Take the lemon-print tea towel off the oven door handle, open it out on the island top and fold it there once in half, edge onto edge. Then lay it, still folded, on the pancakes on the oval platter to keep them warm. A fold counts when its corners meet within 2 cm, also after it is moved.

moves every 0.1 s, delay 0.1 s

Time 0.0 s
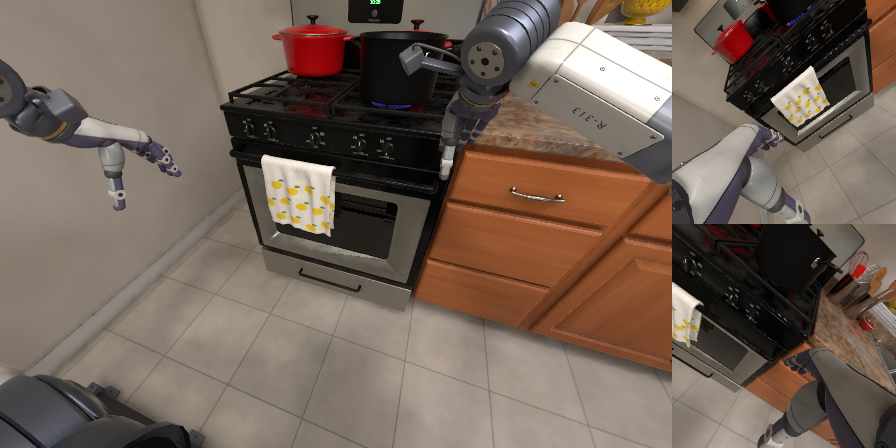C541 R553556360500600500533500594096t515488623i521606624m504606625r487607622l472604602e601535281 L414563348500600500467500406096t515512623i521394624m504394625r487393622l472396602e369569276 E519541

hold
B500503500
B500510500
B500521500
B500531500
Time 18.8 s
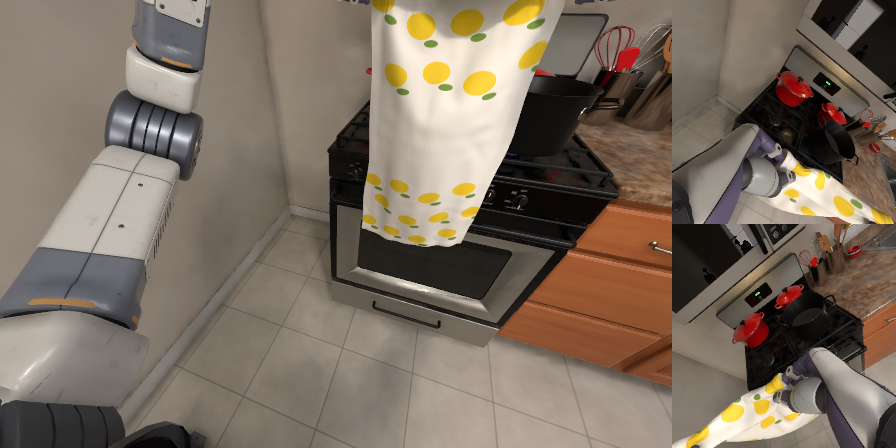C541 R564490345432545558573532561000t516542625i523554627m505550626r488547622l473549610e609532274 L517490362589545502519468407000t515463625i522449626m502454625r488453622l472451610e441533332 E519541

R500478500e500478500 L500478500e500479500
R500478500e500478500 L500477500e500479500
R500477500e500477500 L500477500e500478500
R500478500e500478500 L500478499e499479500
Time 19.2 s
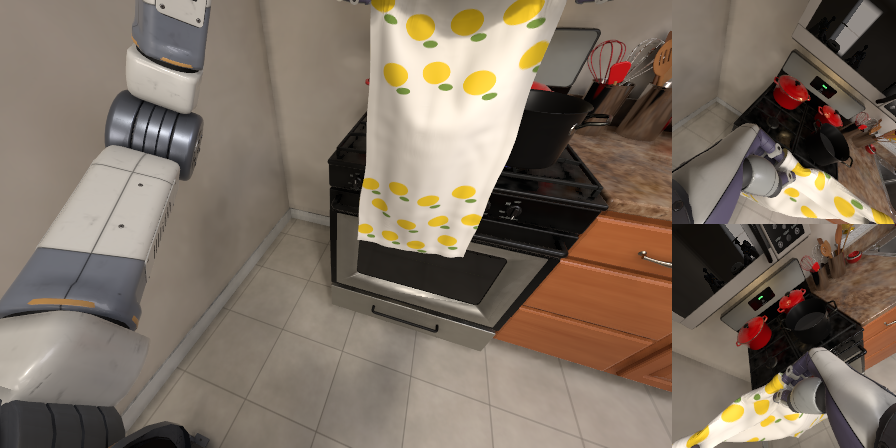C541 R564490345432545558573532561000t516542625i523554627m505550626r488547622l473549610e609533274 L517490362589545502519468407000t515463625i522449626m502454625r488453622l472451610e441534332 E519541

R500478500e500478500 L499478500e499479500
R500479500e500479500 L499479500e499479500
R500480500e500480500 L500480500e499480500
R500480500e500480500 L500480500e500480500
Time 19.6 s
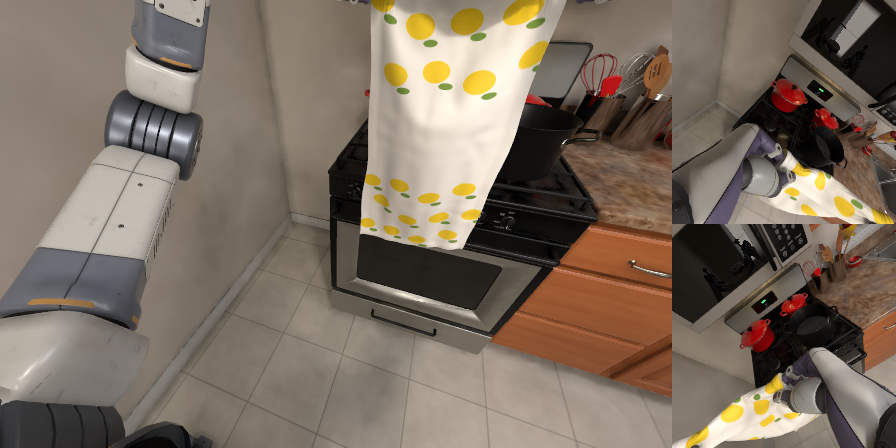C541 R564490345432545558573532561000t516542625i523554627m505550626r488547622l473549610e609531274 L517490362589545502519468407000t515463625i522449626m502454625r488453622l472451610e441533332 E519541

R500479499e500479500 L500479500e500480500
R500477499e500478500 L500477500e500479500
R500478500e500478500 L500478500e500479500
R500480500e500479500 L500479500e500480500
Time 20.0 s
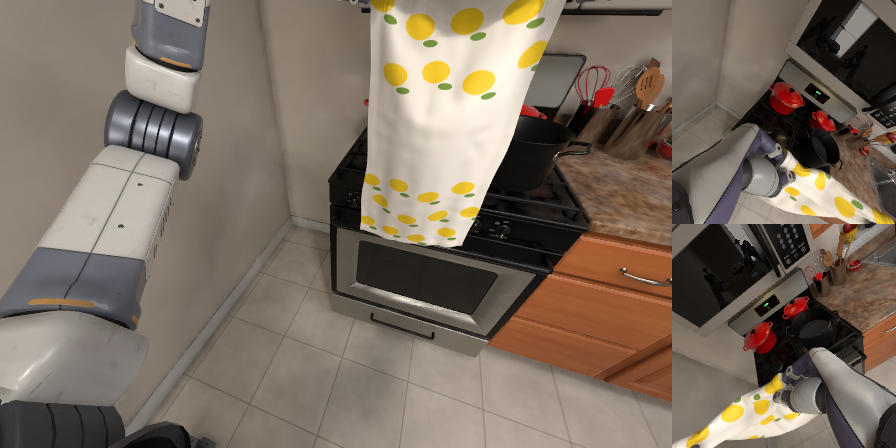C541 R564490345432545558573532561000t516542625i523554627m505550626r488547622l473549610e609533274 L517490362589545502519468407000t515463625i522449626m502454625r488453622l472451610e441534332 E519541

R500481500e500480500 L500481500e499481500
R500481500e500480500 L500481500e499481500
R500478500e500479500 L500479500e500479500
R500479500e500479500 L500479500e500480500
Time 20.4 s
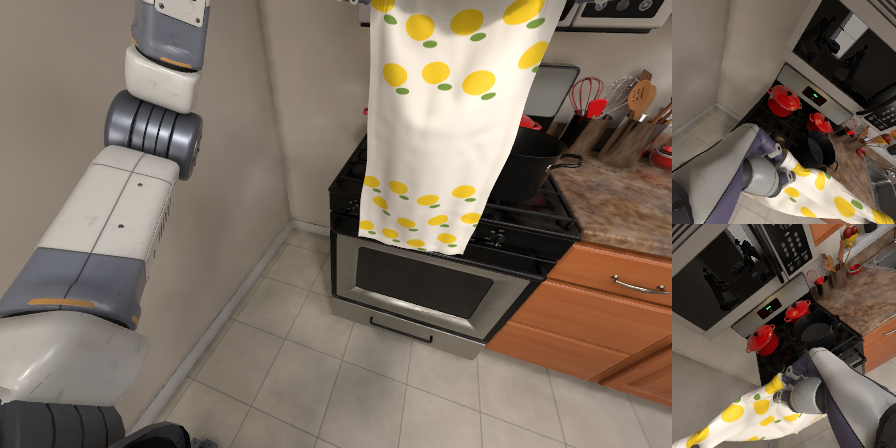C541 R564490345432545558573532561000t516542625i523554627m505550626r488547622l473549610e609533274 L517490362589545502519468407000t515463625i522449626m502454625r488453622l472451610e440534332 E519541

R500478500e500479500 L500478499e500479500
R500478500e500478500 L500478500e500479500
R500478500e500478500 L500478500e500479500
R500479500e500479500 L500479500e500479500
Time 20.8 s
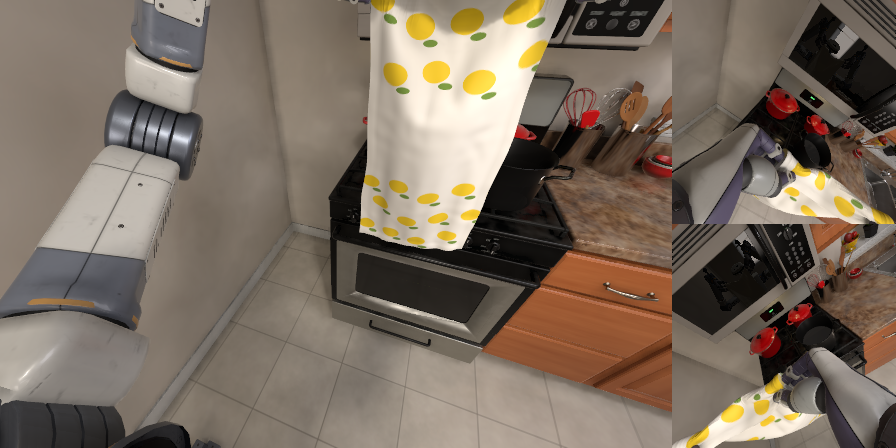C541 R564490345432545558573532561000t516542625i523554627m505550626r488547622l473549610e609531274 L517490362589545502519468407000t515463625i522449626m502454625r488453622l472451610e441533332 E519541

R500480500e500480500 L500479500e499480500
R500480500e501480500 L500480500e499480500
R500478500e500478500 L500478500e500479500
R500478499e500478500 L500478500e500479500
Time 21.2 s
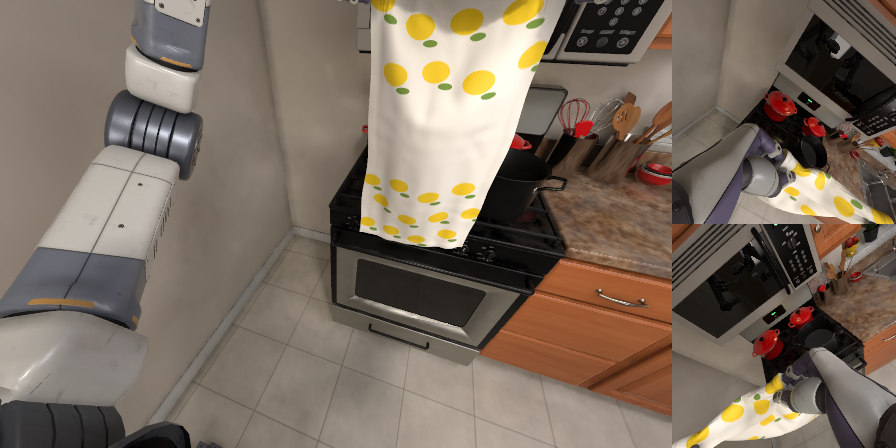C541 R564490345432545558573532561000t516542625i523554627m505550626r488547622l473549610e609533274 L517490362589545502519468407000t515463625i522449626m502454625r488453622l472451610e441534332 E519541

R500479499e500479500 L500478499e500479500
R500478500e500478500 L500478500e499479500
R500478500e500478500 L500478500e499479500
R500479500e500479500 L500479500e499480500
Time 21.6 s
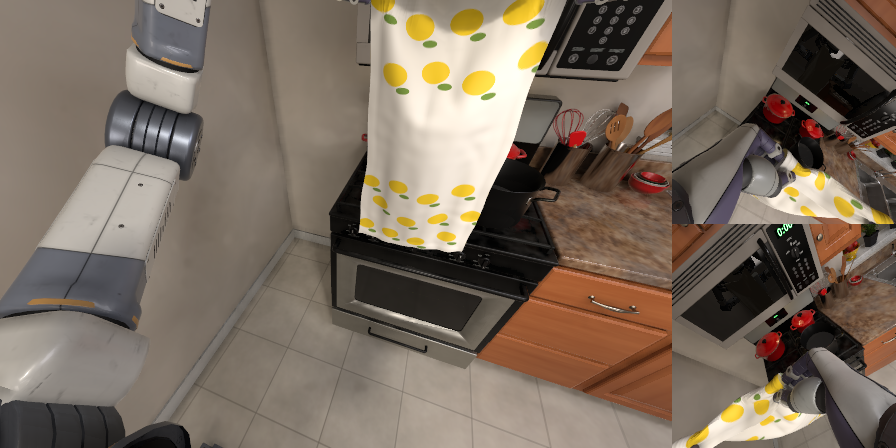C541 R564490345432545558573532561000t516542625i523554627m505550626r488547622l473549610e609531274 L517490362589545502519468407000t515463625i522449626m502454625r488453622l472451610e441533332 E519541

R500482500e501481500 L500482500e499482501
R500485500e502484500 L500485500e498485501
R500488500e501488500 L500488500e498488501
R500492500e500492500 L500492500e499492500
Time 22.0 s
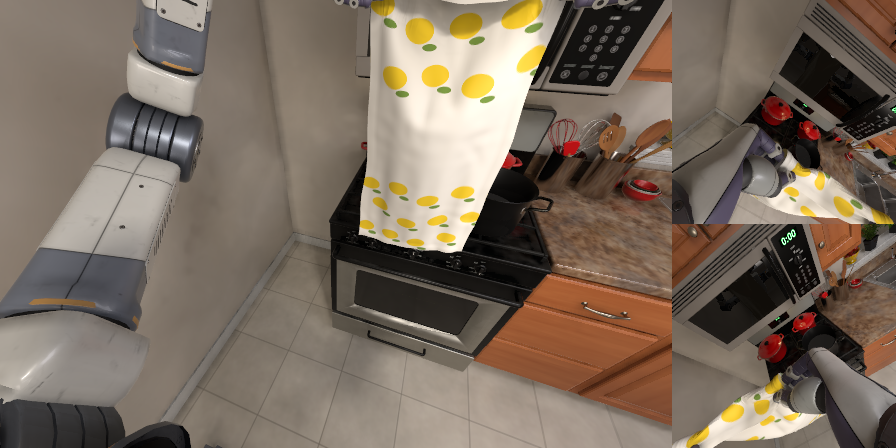C541 R564491345432545558573532561000t516542625i523554627m505550626r488547622l473549610e610534274 L517491362589545502519468407000t515463625i522449626m502454625r488453622l472451610e440535332 E519541

R500495500e500496500 L500496500
hold
hold
hold
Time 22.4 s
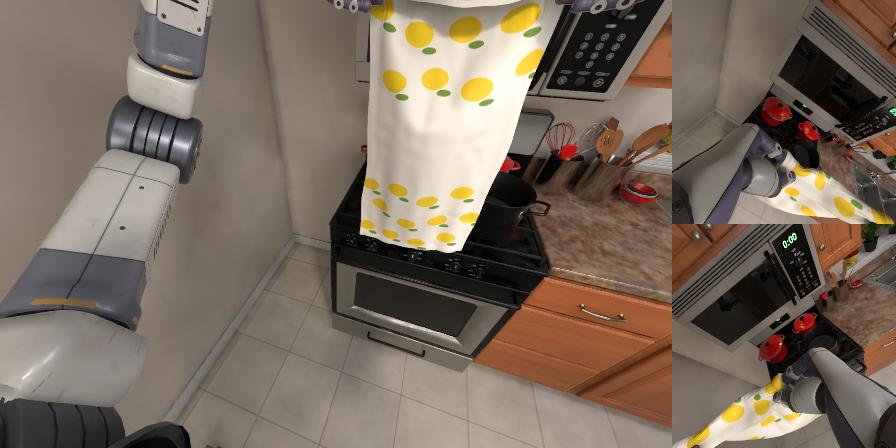C541 R564492345432545558573532561000t516542625i523554627m505550626r488547622l473549610e610534274 L517492362589545502519468407000t515463625i522449626m502454625r488453622l472451610e440536332 E519541

hold
hold
L500499500
hold
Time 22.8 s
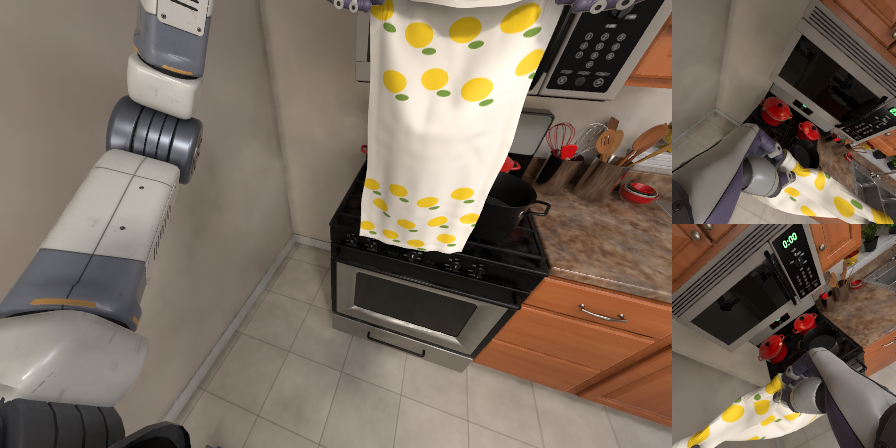C541 R564492345432545558573532561000t516542625i523554627m505550626r488547622l473549610e610534274 L517492362589545502519468407000t515463625i522449626m502454625r488453622l472451610e440536332 E519541

hold
hold
hold
hold
